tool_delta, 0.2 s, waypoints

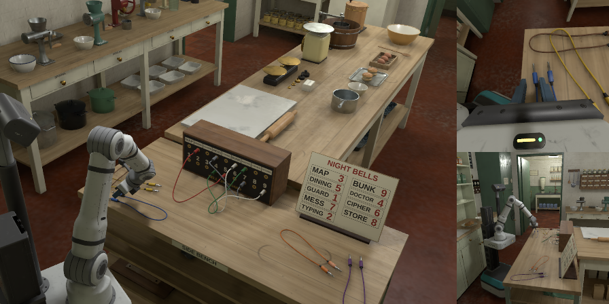R -393 1239 1576, -58 77 28, 44 1 90, 27. Base. Camera 1297, 3 54 84, 100 -6 0

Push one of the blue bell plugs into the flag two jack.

R500501504500500500500
